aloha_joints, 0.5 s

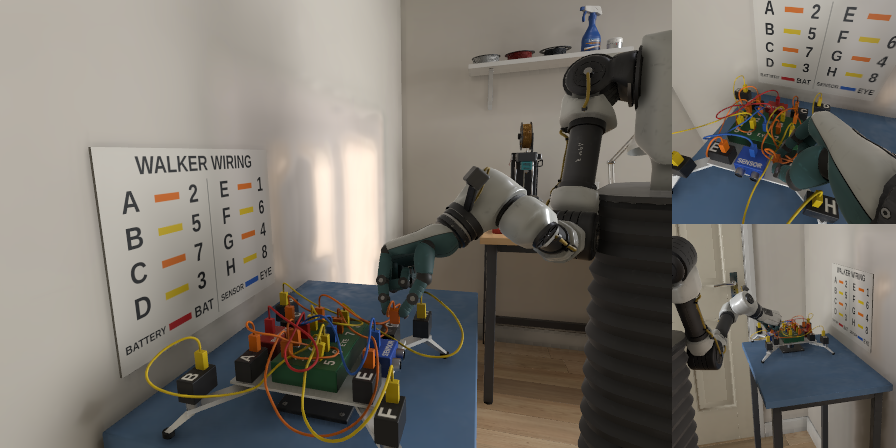R joints 21 0 89 -32 -67 83, 593 -314 115, 55 10 -83, 31 -95 9, 2, tips 15 35 125, 16 59 126, 6 45 64, -10 42 57, -22 41 51. Torso joints 369. Base. Camera 1046 -20 324, -74 -65 -16, -66 75 -4
[0.367, 0.007, 1.560, -0.561, -1.167, 1.456, 0.02, 0.015, 0.035, 0.125, 0.016, 0.059, 0.126, 0.006, 0.045, 0.064, -0.010, 0.042, 0.057, -0.022, 0.041, 0.051, 0.369, 0.000, 0.000, 0.000]

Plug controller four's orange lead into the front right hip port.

[0.365, 0.009, 1.532, -0.581, -1.145, 1.492, 0.00, 0.017, 0.044, 0.121, 0.018, 0.049, 0.123, 0.006, 0.045, 0.064, -0.010, 0.042, 0.057, -0.021, 0.040, 0.051, 0.369, 0.000, 0.000, 0.001]
